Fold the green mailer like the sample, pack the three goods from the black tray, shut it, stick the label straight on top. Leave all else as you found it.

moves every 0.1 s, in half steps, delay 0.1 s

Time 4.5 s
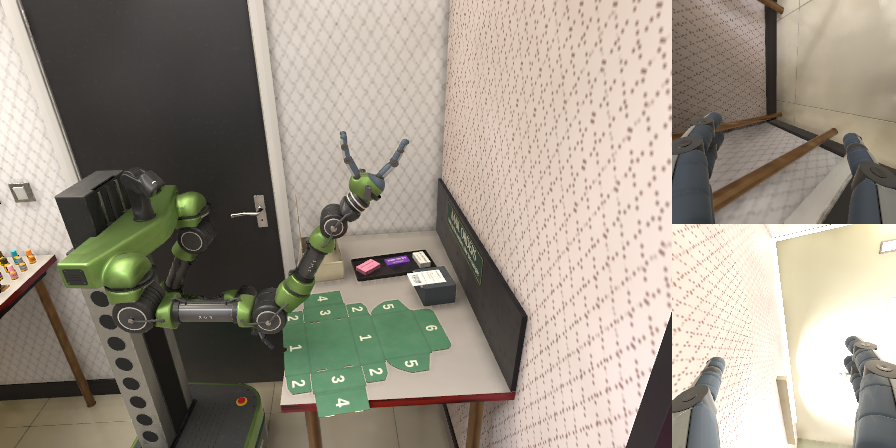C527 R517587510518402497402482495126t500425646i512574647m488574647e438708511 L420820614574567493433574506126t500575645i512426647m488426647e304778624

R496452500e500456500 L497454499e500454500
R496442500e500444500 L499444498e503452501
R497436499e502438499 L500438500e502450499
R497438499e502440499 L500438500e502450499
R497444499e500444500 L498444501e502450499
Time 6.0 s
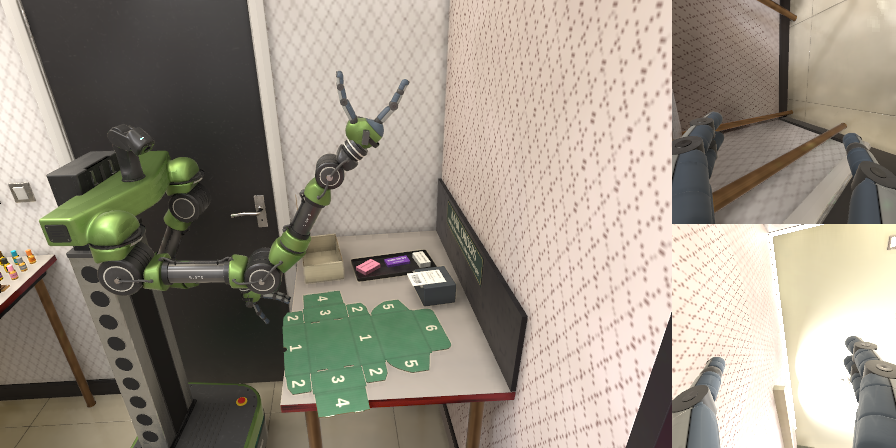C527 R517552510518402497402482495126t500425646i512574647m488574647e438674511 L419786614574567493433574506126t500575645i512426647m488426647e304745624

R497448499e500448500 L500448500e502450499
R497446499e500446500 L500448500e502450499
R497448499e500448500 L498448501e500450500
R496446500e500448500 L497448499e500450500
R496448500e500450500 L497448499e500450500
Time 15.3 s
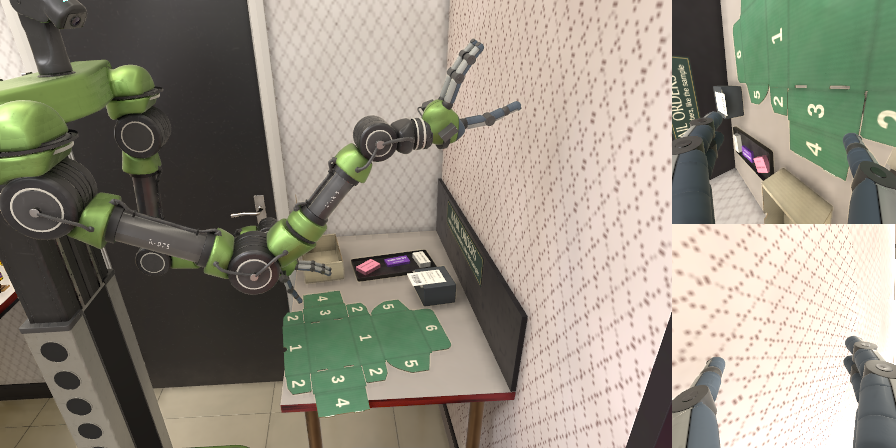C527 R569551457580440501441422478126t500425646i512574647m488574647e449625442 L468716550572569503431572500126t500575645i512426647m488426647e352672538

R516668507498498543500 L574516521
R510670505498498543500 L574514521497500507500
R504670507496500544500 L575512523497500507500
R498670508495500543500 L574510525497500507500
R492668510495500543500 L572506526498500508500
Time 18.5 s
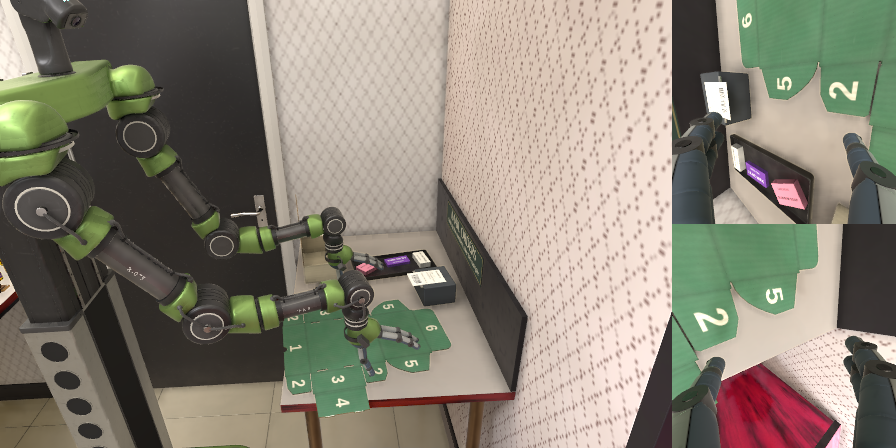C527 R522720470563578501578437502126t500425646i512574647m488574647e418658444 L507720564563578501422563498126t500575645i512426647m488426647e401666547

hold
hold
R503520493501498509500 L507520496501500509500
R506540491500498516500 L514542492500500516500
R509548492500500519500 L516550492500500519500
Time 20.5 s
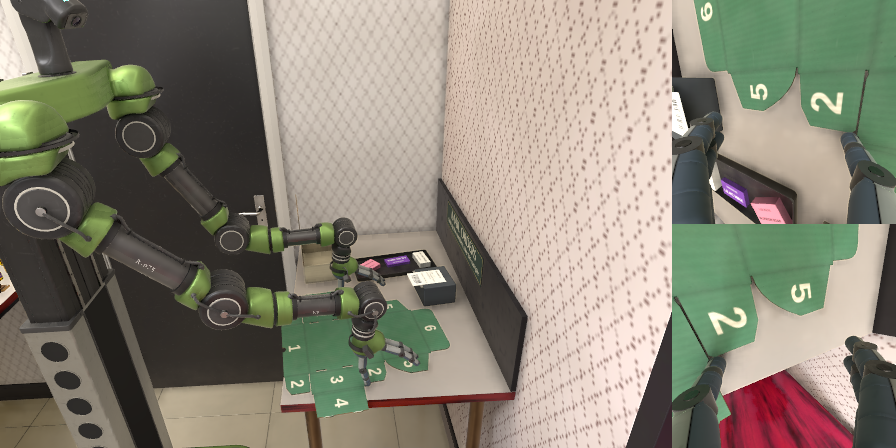C527 R520731470549587502587451502126t500426646i512574647m488574647e428650446 L506731560549587502413549499126t500573646i512426647m488426647e409662547

R446502477 L453506458
R447502471 L458506453t500506498
R450504467 L462506448t500505498
R451504466 L466506444
R454504463 L467508443
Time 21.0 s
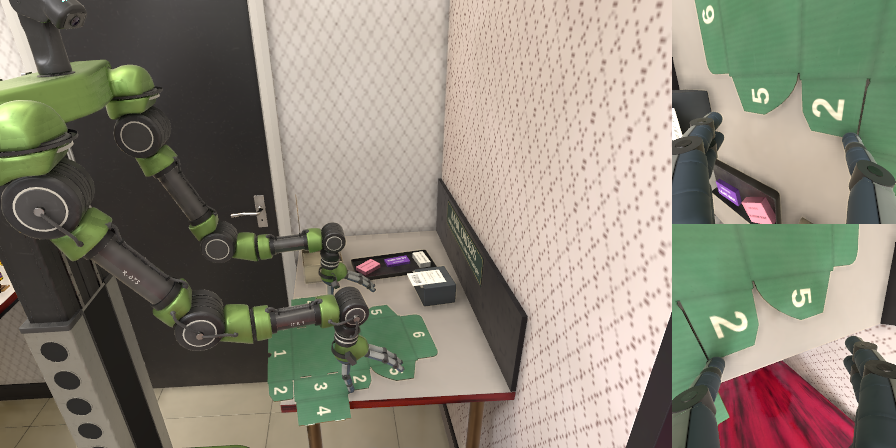C527 R509731464550587502587450503126t500425645i512574647m488574647e415660442 L497731552549587502413549499126t500575646i512426647m488426647e400667543

R455504460 L470508443t500505497
R458504458 L472508442
R460506457 L475508443
R461508456500502500500 L477506446496498498500
R464510456 L480506451t500503499
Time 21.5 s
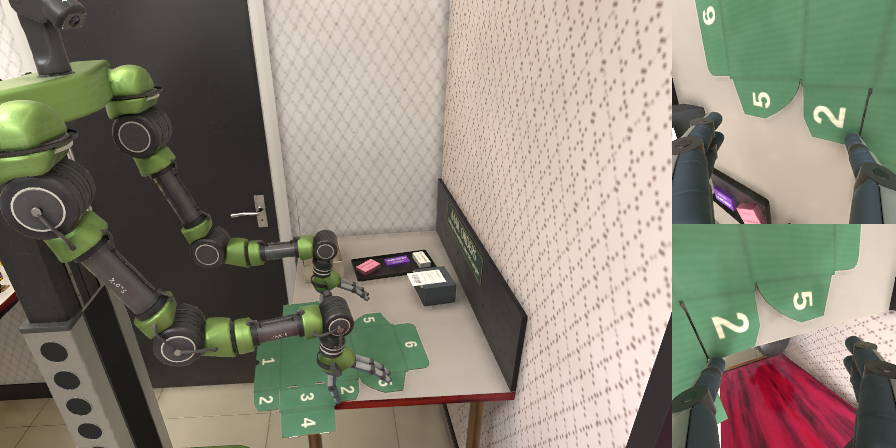C527 R500731455549587502587451503126t500425645i512574647m488574647e405666437 L492731541549587502413549500126t500577644i512426647m488426647e394669540

R467510457501502502500t500496499 L483506457
R470510458 L483506461t500501500
R471508459 L488506472
R474506462t500497498
R476502465
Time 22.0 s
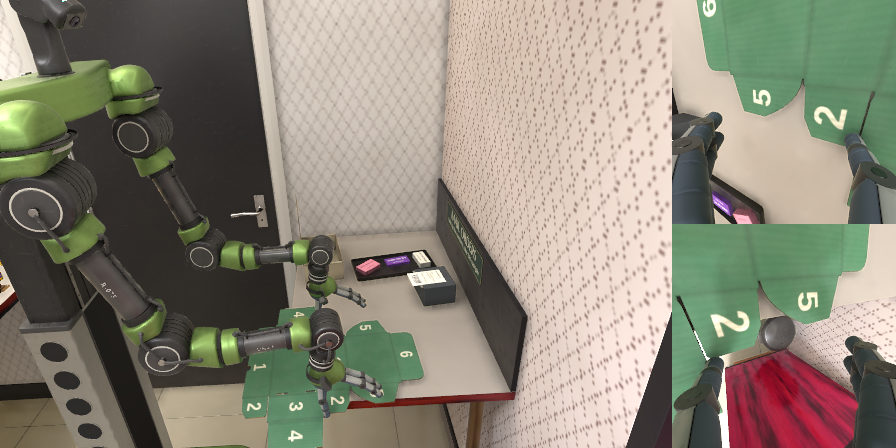C527 R494733446548588502588452502126t500423645i512574647m488574647e398668434 L489731533549587502413549499126t500576645i512426647m488426647e391670538

R481498469t500500499 Lt500501500
R488498479t500502501
hold
Rt500502501
Lt500500499
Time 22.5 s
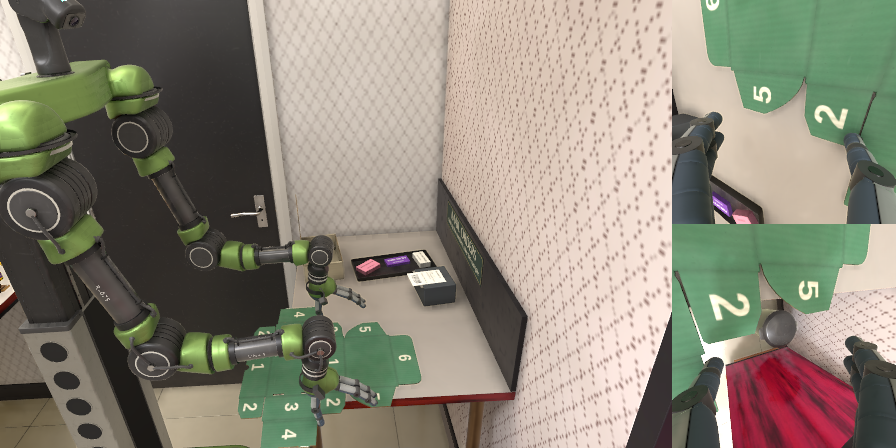C527 R491733441548587502587452502126t500424645i512574647m488574647e394670432 L489731533549587502413549499126t500576646i512426647m488426647e391670538

hold
hold
hold
R496478498499500491500t500508500i500492500m500492500 L497486499498498489500t500491501i500509500m500509500
R495458496500500484500t500512500i500488500m500488500 L497468502499498482500t500486501i500512500m500512500
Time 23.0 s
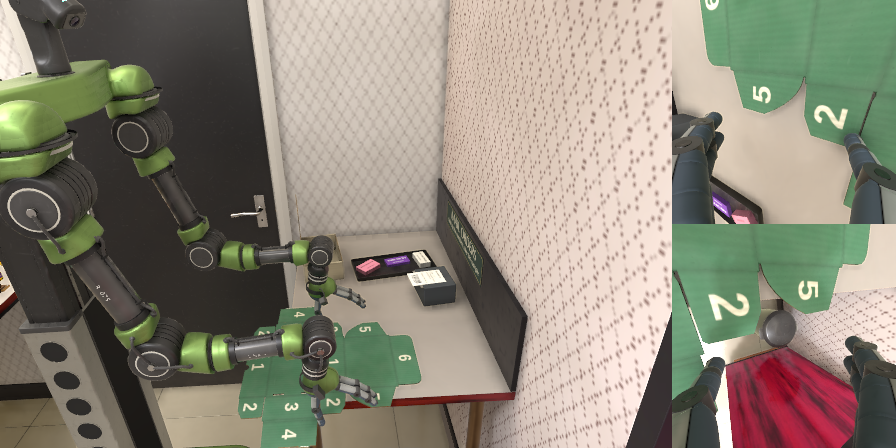C527 R491733441549587502587451502126t500425645i512573647m488573647e394670432 L489731533549587501413549499126t500576645i512426647m488426647e391670538

R494444494501500478500t500512500i500489500m500489500 L498454504500500477500t500486501i500511500m500511500
R494442494500500477500t500511499i500490499m500490499 L494450506500500477500t500489500i500511500m500511500
R493460497500500484500t500511500i500489500m500489500 L495464503t500489500i500511500m500511500
R496480498t500511500i500489500m500489500 Lt500499500i500500499m500500499
Rt500512500i500488500m500488500 L500494500501500497500t500492500i500505500m500505500
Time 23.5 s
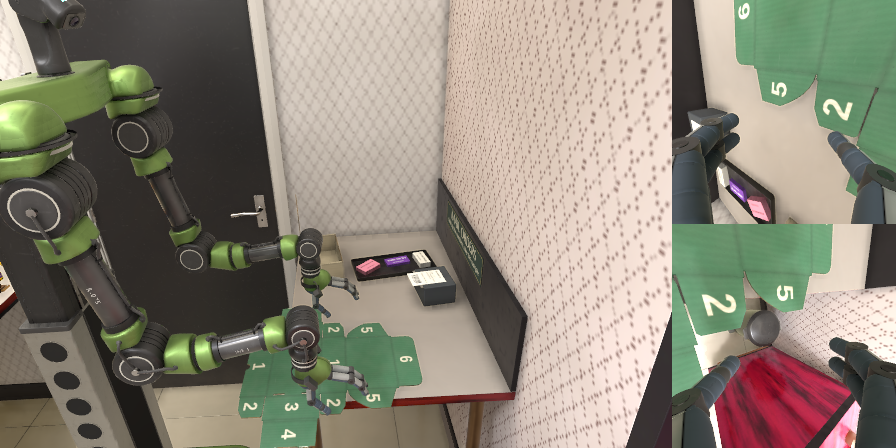C527 R490722440560580501580440502095t500444646i512555647m488555647e385672431 L488722534560580501420560498094t500556646i512445647m488445647e383672538

Rt500512500i500489500m500489500 Lt500498500i500503500m500503500
Rt500511500i500489500m500489500 Lt500497500i500505500m500505500
Rt500512500i500488500m500488500 Lt500496500i500503500m500503500
Rt500512500i500488500m500488500 Lt500484499i500512500m500512500
Rt500512500i500488500m500488500 Lt500497500i500503500m500503500
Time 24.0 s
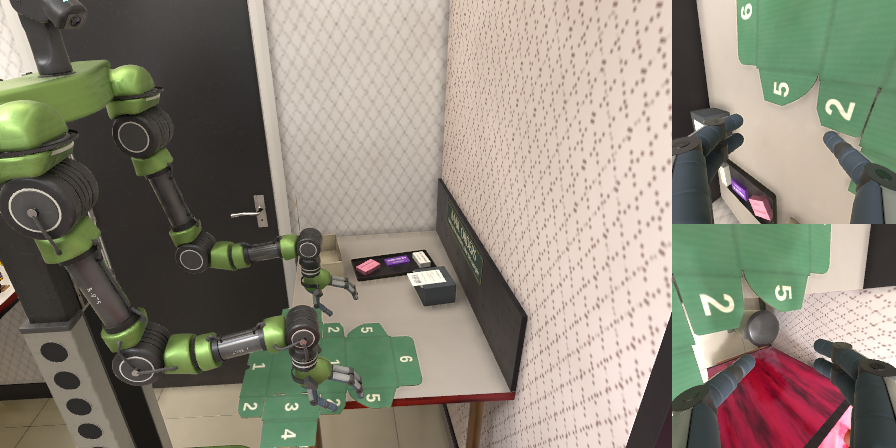C527 R491722440561580501580439502060t500461646i512538647m488538647e385672431 L489722534561580502420561498086t500551646i512448647m488448647e383672538

R497500502t500512500i500488500m500488500 Lt500503500i500499500m500499500
Rt500503499i500497499m500497499 L498500501t500508500
Rt500513497i500490498m500490498
Rt500502500i500498500m500498500
Rt500511497i500491498m500491498
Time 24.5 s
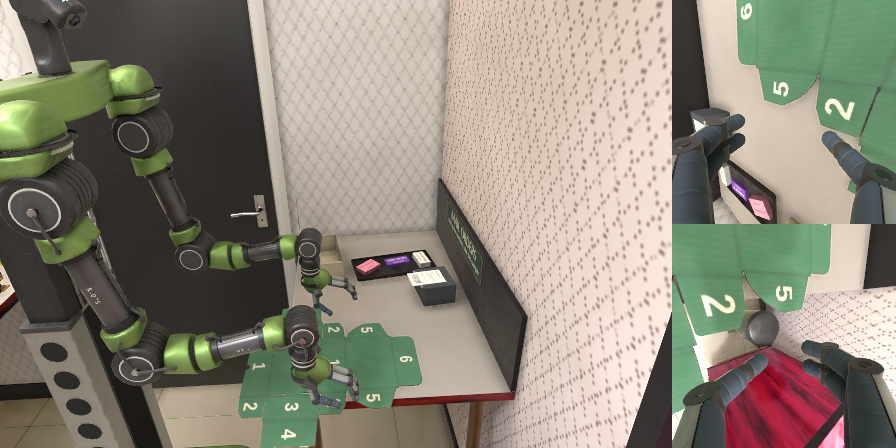C527 R491722440561580501580439502032t500476644i512525646m488525646e385672431 L489722534561580502420561498084t500551646i512450647m488450647e383672538

Rt500498501i500499501m500499501
Rt500506499i500495499m500495499 B496501500
Rt500496502i500502501m500502501 B484503500
Ri500501501m500501501 B469507499
B457510499
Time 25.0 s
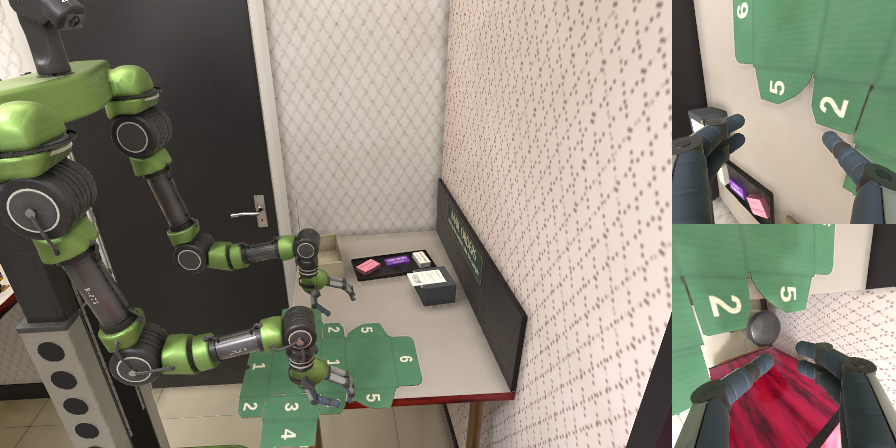C527 R487723441560580502580440502026t500479645i512521646m488521646e382672431 L486723534560580502420560498085t500551646i512450647m488450647e380672539

B453511499
B458509500
B470506500
B487503500
hold
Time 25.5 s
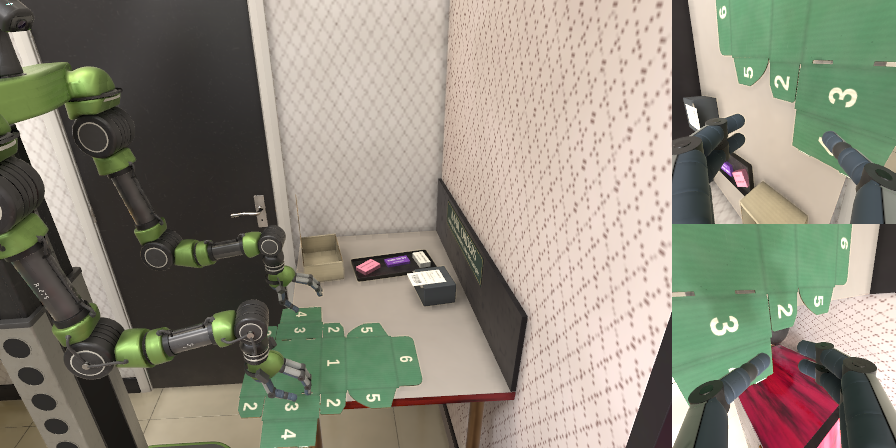C527 R462721446561579501579439502030t500476646i512523647m488523647e360672435 L461721539561579501421561498085t500551646i512450647m488450647e358672543

hold
hold
hold
hold
L487494501
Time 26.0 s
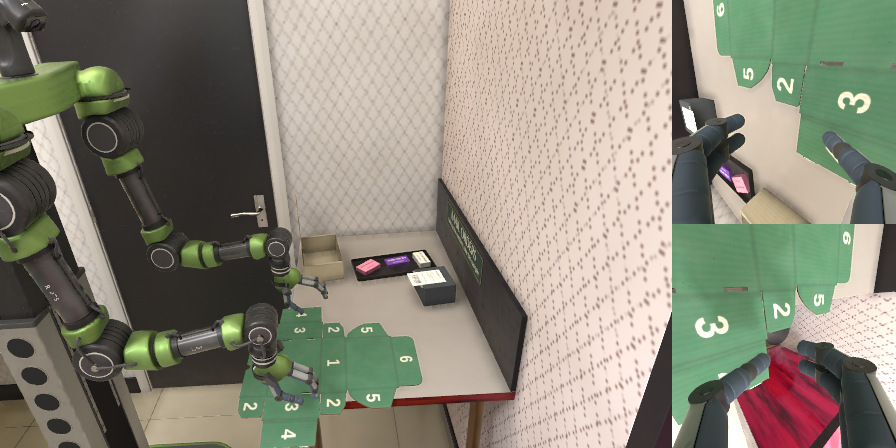C527 R466723445560580501580440502030t500476646i512523647m488523647e360672436 L465723538560580501420560499085t500551646i512450647m488450647e358672543

hold
hold
hold
hold
hold
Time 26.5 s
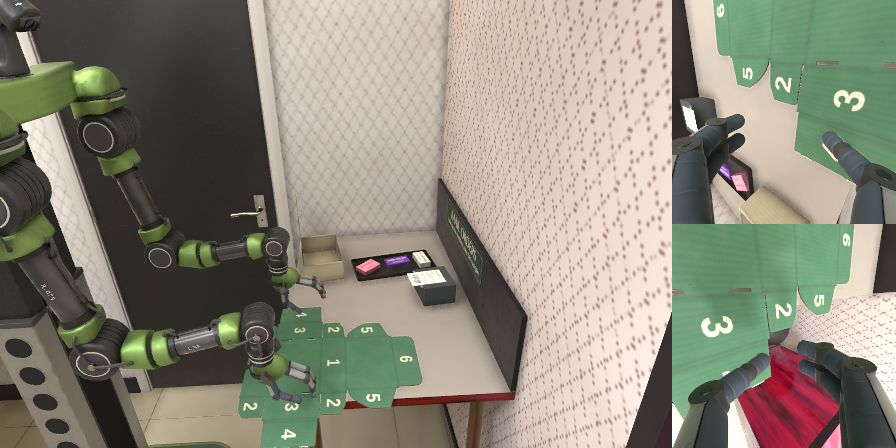C527 R466723445560580501580440502030t500476646i512523647m488523647e360672436 L464723538560580501420561499085t500551646i512450647m488450647e358672543

R464506522506502494500 L505502481491480505500
R435516544512502488500 L518508461483460510500
R411522558514504484500 L529512447478444513500
R407520559514504484500 L531514446476440515500
R406516557513504487500 L531514446476440515500
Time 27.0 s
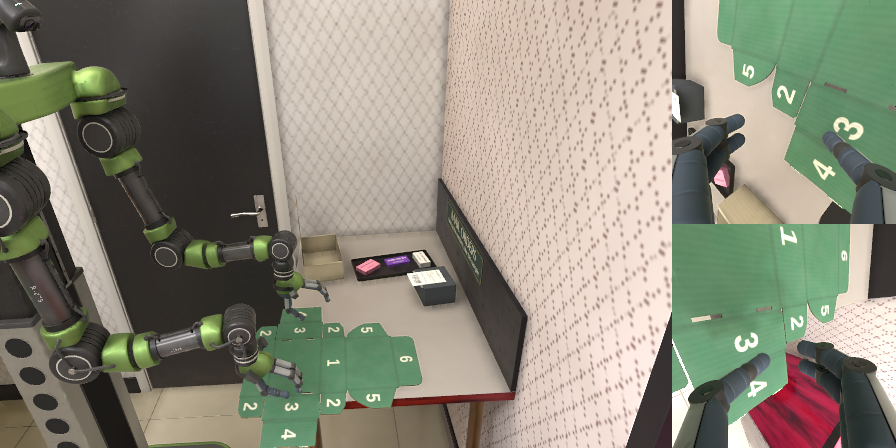C527 R455725453566575505575434496030t500476646i512523647m488523647e349673435 L467724532555583508420554473085t500551646i512450647m488450647e364670542

R403512556514502489500 L531512446476442515500
R403510556513502490500 L530512445475442513500
R402508557513504490500 L531512446475442513500
R403510556513504490500 L529514447475440513500
R404512558514504489500 L529514447476440515500
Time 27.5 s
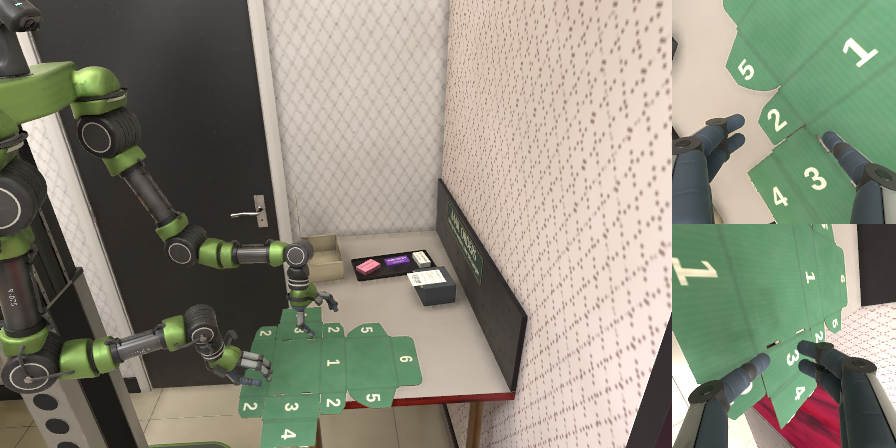C527 R434728466572569509569429488030t500476646i512523647m488523647e327672428 L475728520540591514438538431085t500551646i512450647m488450647e377666539

R408520561516504488500 L529514447474442516500
R414528562518506487500 L531512446473442514500
R433544559520506483500 L532512448475442513500
R454554556521508480500 L530512449477442512500
R479558546519506481500 L526512454478448511500
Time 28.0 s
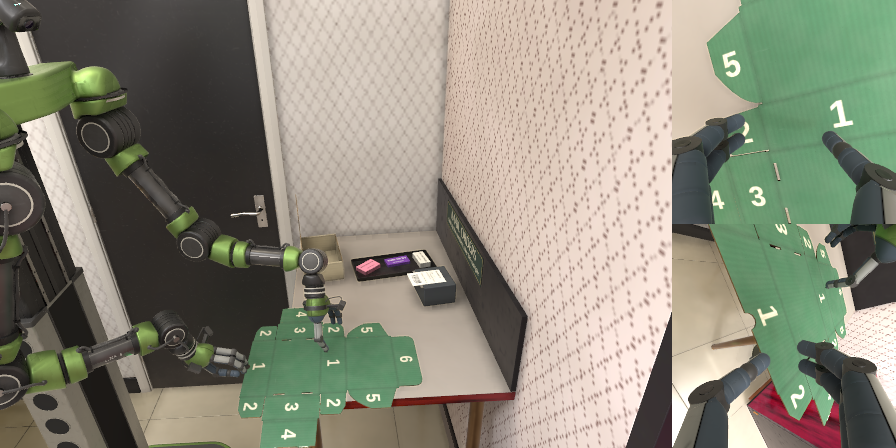C527 R416734479580559513560424475030t500476646i512523647m488523647e318667414 L481731508523597511473517405085t500551646i512450647m488450647e388660535

R495550534516504483500 L519510463482458509500
R501532521510502489500 L513506478487474506500
hold
hold
hold
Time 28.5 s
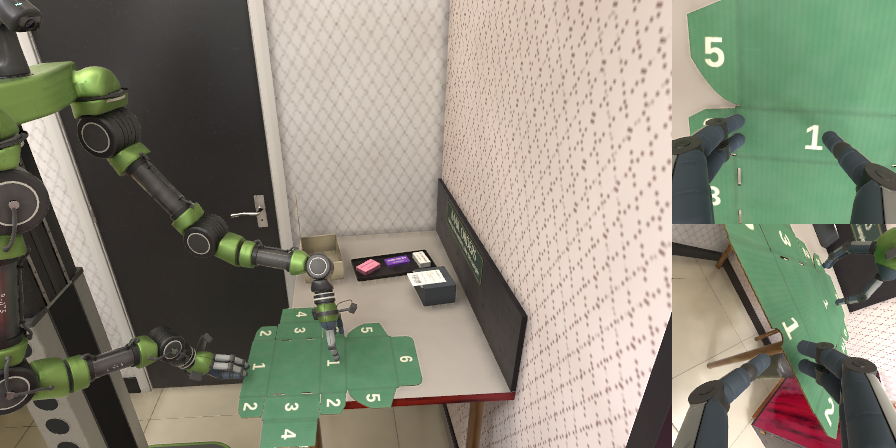C527 R415742484585550515552421467030t500476646i512523647m488523647e323668411 L485733502516599505496506400085t500551646i512450647m488450647e394656533

L497498502500500500500
L498498501
hold
hold
R501500502
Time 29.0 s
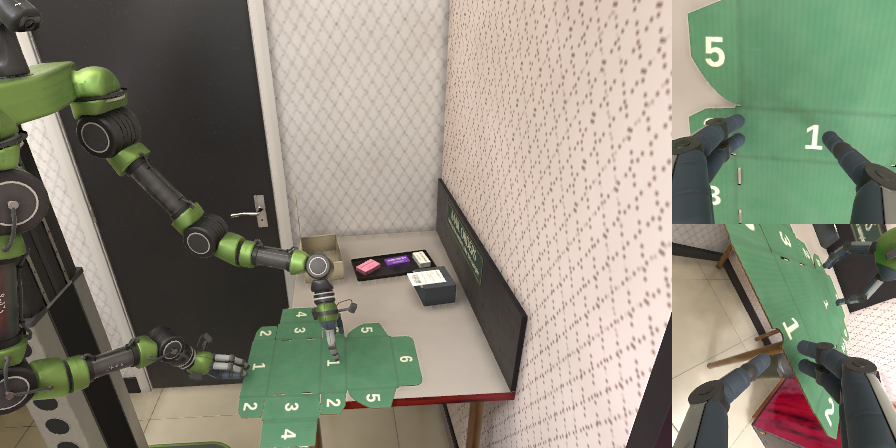C527 R415742484585550516552422467030t500476646i512523647m488523647e322668411 L485733502516599505497506400085t500551646i512450647m488450647e395656533

L501498502
hold
R500498500
hold
hold
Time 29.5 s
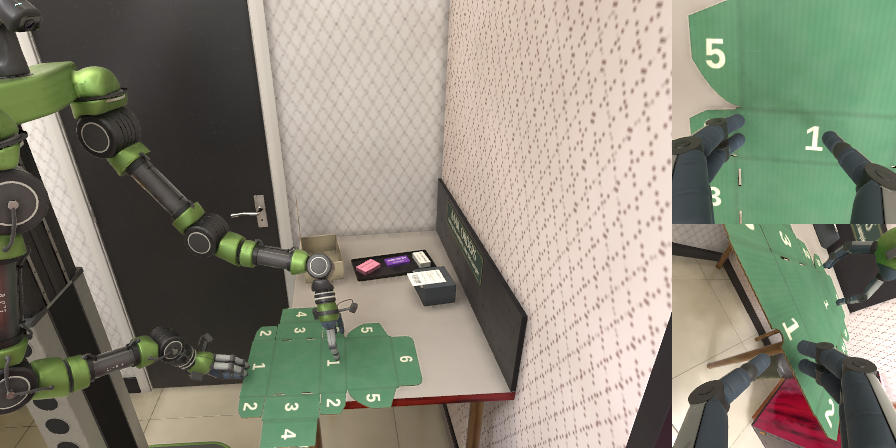C527 R416742484585550516552422467030t500476646i512523647m488523647e323668411 L485733502516599505497506400085t500551646i512450647m488450647e395655533

hold
R517500501 L496512500
R535500500 L496526500
R551498499 L497534499
R551492499 L499534498
R537470499 L499524498
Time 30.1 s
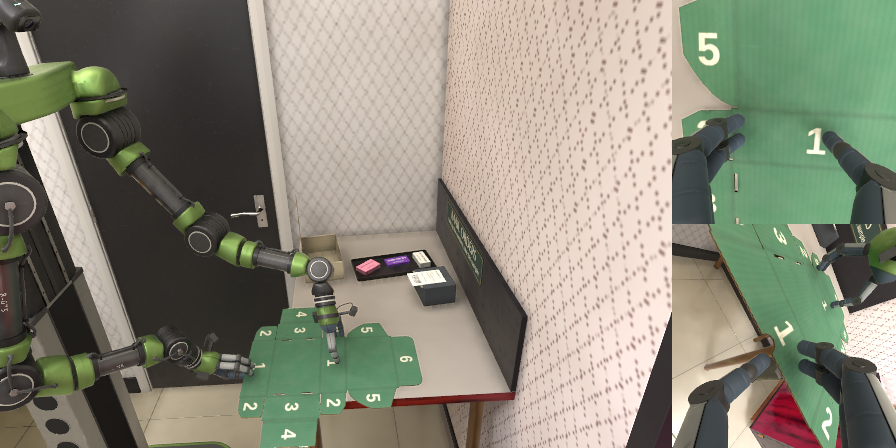C527 R421742484585550516552422467030t500476646i512523647m488523647e323669415 L485737502516599505497506400085t500551646i512450647m488450647e396654533

R521442499
R513414499499500503500
R519396500499500505500 L496512500504498500500
R531388500499500505500 Lt500502500
R540386501499500505500
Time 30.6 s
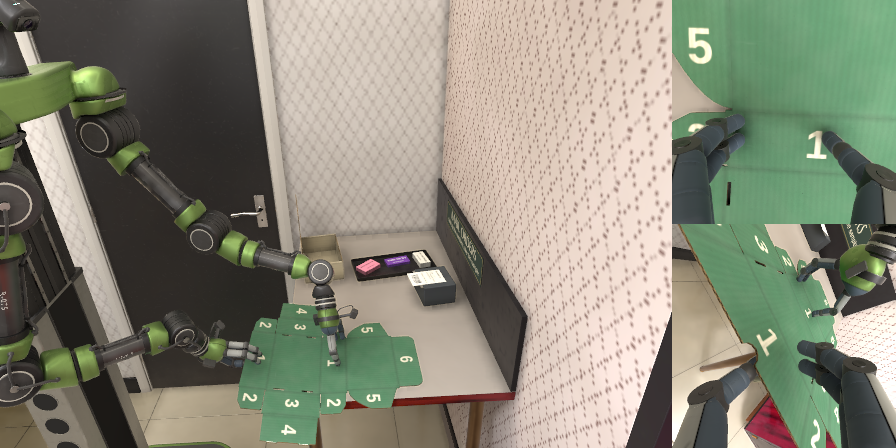C527 R427729484584552516554422467031t500475646i512523647m488523647e323669418 L485738501516599503496504400084t500551645i512450647m488450647e398653533

R552390501499500505500
R564396501499500505500t500502499
R575404501499500505500t500503499 Lt500503501
R584412500499502505500
R589424500499502505500
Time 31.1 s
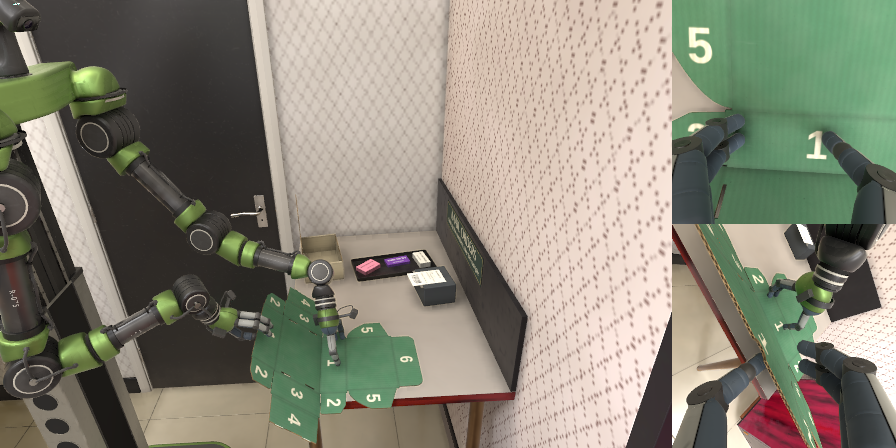C527 R439705485582556516557425468032t500474646i512523647m488523647e330672426 L485738501516599503497504400084t500551645i512450647m488450647e398653533

R592434501t500503499 Lt500503501
R589448500500500504500t500503499
R580460501500500504500
R554476500499500503500t500503500
R519492500 Lt500503500
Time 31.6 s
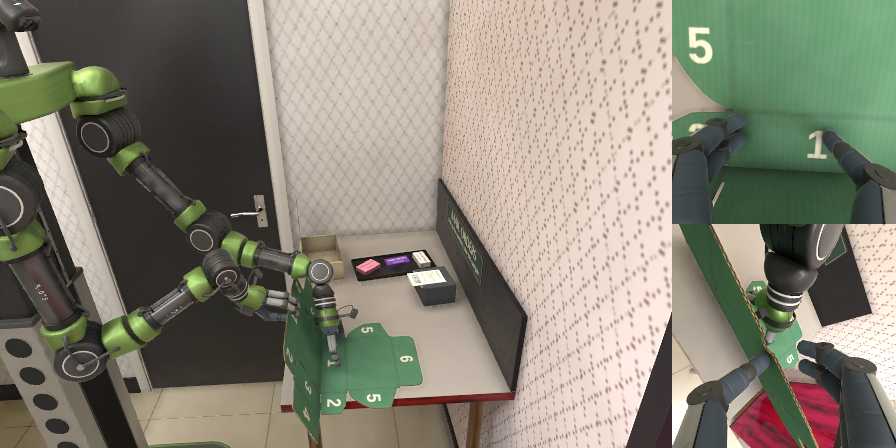C527 R459691485579559515560427468030t500476645i512523647m488523647e350673437 L485738501516599503497504400085t500551646i512450647m488450647e397653533

R467514499499500498500
R423532497500500496500
R399550496501500495500 Lt500503500
R396564498503500493500
R405576497503500493500t500499500
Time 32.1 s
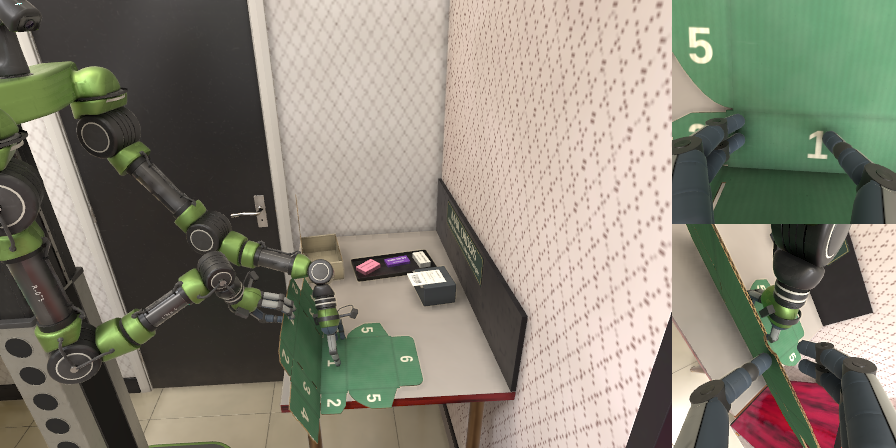C527 R451695485580558515559426468028t500478645i512523647m488523647e343673434 L485738502516599503497504400085t500552646i512450647m488450647e397654533

R412586497501500495500 L495506499
R423596497501500495500 L490484499
R433602498501500495500t500499500 L481458500504500500500
R445608498501500495500 L461446498t500501500
R455612499500500493500 L437452496503500501500t500499500
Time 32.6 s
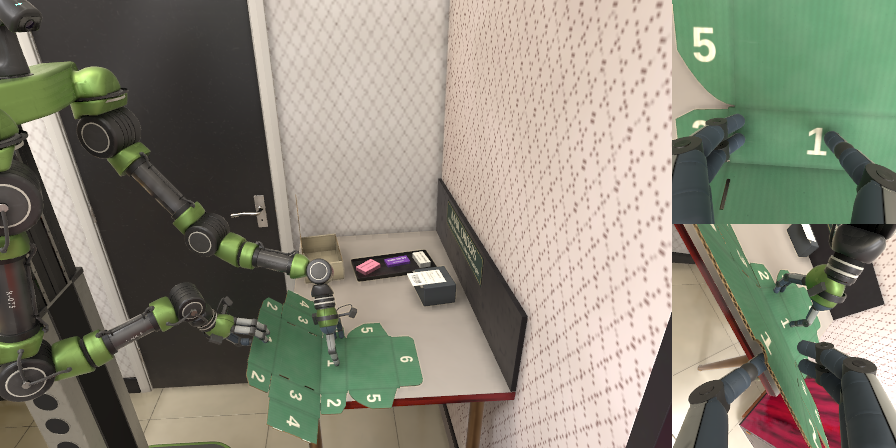C527 R433715484583554515556424467029t500477645i512523647m488523647e325671421 L485736501516599505497505400087t500554646i512450647m488450647e395656533

R465616500500498493500 L417474494502498503500t500498500
R475612501501498495500 L409492492500498507500
R486580499 L410510491500498507500
L420520492500498507500
L441530496
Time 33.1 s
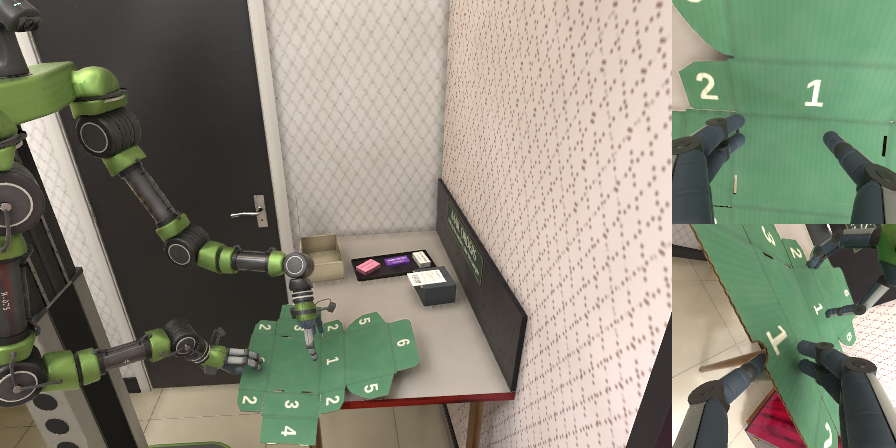C527 R426738484585550516552421467030t500476645i512523647m488523647e324670418 L468731500514599505498506400086t500552646i512450647m488450647e377665535

R498500501500500500500 L466538497500498504500
L483542499499500503500
L493540500
L498526501
hold
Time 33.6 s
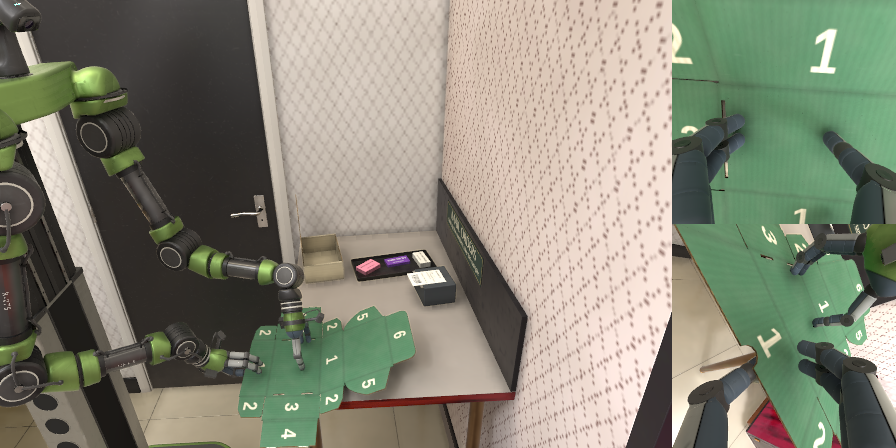C527 R426740484585550516552421467030t500476645i512523647m488523647e324670418 L460738499511599505498505400085t500552645i512450647m488450647e372667536

hold
R500500500
hold
R500496500
R501476497
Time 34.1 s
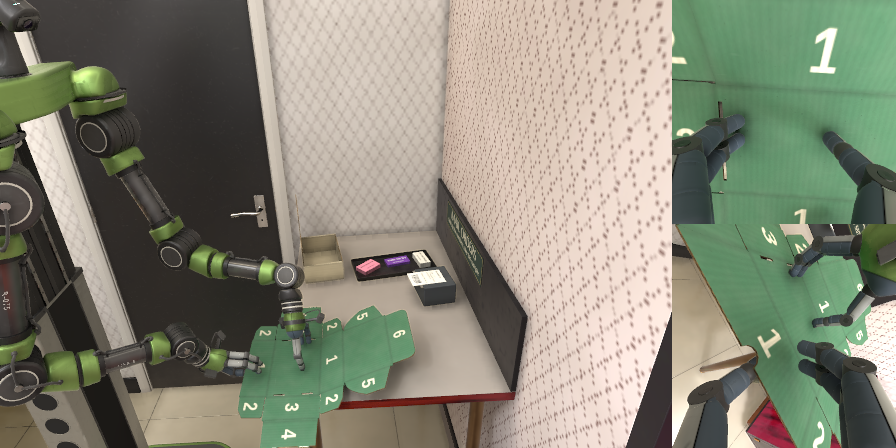C527 R426740484585550516552421467030t500476645i512523647m488523647e324670418 L460739499511599503498503400085t500552645i512450647m488450647e373667536

R502456496
R511442495 Lt500500501
R522440498
R537444499503504501500t500506499
R548450501505510504500t500508499 L497520502
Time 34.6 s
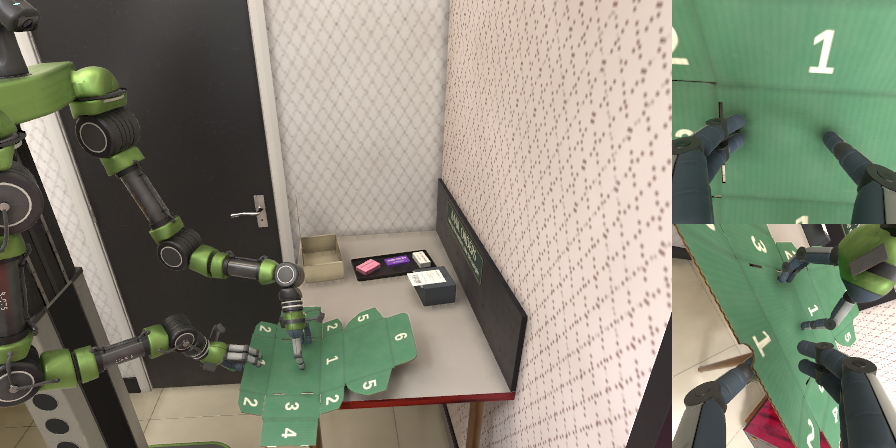C527 R427732484585550516552421467036t500470646i512523647m488523647e323669418 L460738499511599502498503400085t500552645i512450647m488449647e373667536

R558464500513520506500t500509499
R567476499521528508500t500510498
R568492496529534508500t500511498
R567504494534538510500t500511497
R559518492536538509500t500510498 Lt500499501
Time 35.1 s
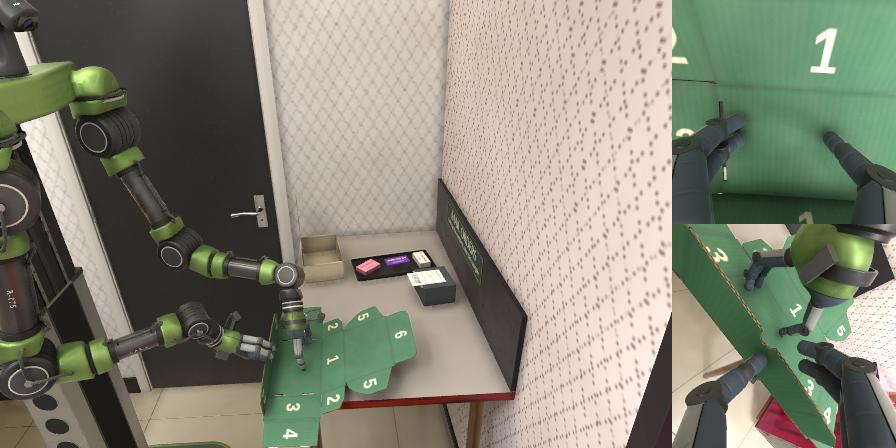C527 R438725483584553509551429451033t500473646i512523647m488523647e328671424 L461739499511599502498503400086t500552645i512450647m488449647e373667536

R548526494532536506500t500507498
R530522496521524504500t500503499
R513510499
R491494501492492498500t500498501 Lt500498501
R473482502478478495500t500496502
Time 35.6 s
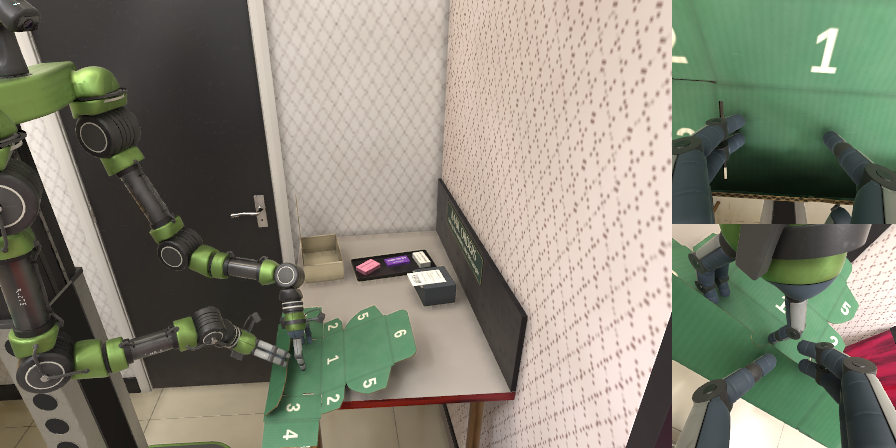C527 R447728482582557502541443429023t500483643i512523647m488523647e333672429 L461739499511599502499503400086t500552646i512450647m488449647e373667536

R460478503470468493500t500495502
R451482504469466491500t500494502
R445492505469466491500t500494502
R440502506470468490500t500495501
R438514505478474490500
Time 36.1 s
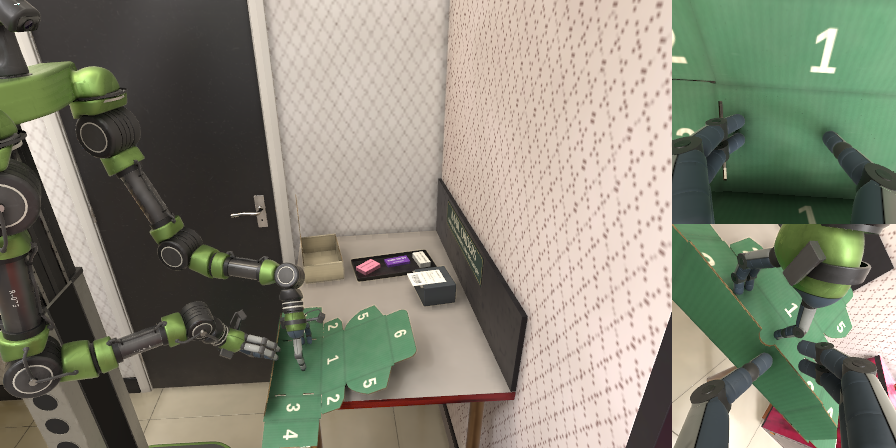C527 R439724483584553509550429451029t500478645i512523647m488523647e328671424 L461739499511599502498502400085t500552646i512450647m488449647e373667536

R443518502486480492500t500498500
R460516499t500500499 Lt500498500
Rt500501500
hold
R498500501t500501500
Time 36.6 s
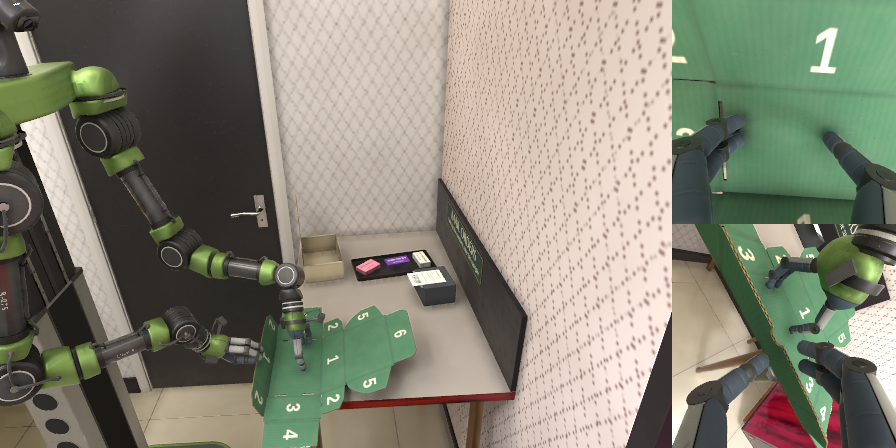C527 R429727483585550515552421466031t500475645i512523647m488523647e323670418 L461739499511599502499503400085t500552645i512450647m488449647e373667536

hold
R495496496499500503500t500497500i500504500m500504500 L492514502508500498500t500498501
R476480465495504515500t500490500i500510500m500510500 L489514502507502481500
R455470429490508530500 L489516502509506464500
R444488403487510541500 L488516503510508452500
